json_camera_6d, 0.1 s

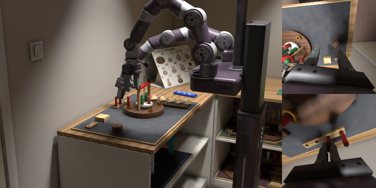R -128 17 2275, -26 84 48, -65 21 -73, 13. L -47 -32 1886, 0 96 29, -65 21 -73, 57. Base. Camera 728, 0 -96 -28
{"right": {"position": [-0.128, 0.017, 2.275], "rotation": [0.715, 0.500, -0.488, -0.648, 0.214, -0.731], "gripper": 0.013}, "left": {"position": [-0.047, -0.032, 1.886], "rotation": [0.758, 0.189, -0.625, -0.653, 0.213, -0.727], "gripper": 0.057}, "base": [0.000, 0.000, 0.000]}

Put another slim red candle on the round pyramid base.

{"right": {"position": [-0.125, -0.011, 2.267], "rotation": [0.712, 0.502, -0.490, -0.651, 0.213, -0.728], "gripper": 0.000}, "left": {"position": [-0.046, -0.032, 1.886], "rotation": [0.758, 0.189, -0.625, -0.653, 0.213, -0.727], "gripper": 0.057}, "base": [0.000, 0.000, 0.000]}
